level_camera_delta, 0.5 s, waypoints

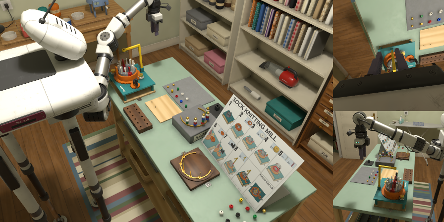R -70 769 1464, 0 100 0, 50 0 -87, 32. Base. Camera 1083, 0 69 72, 100 0 0

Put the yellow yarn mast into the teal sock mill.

done
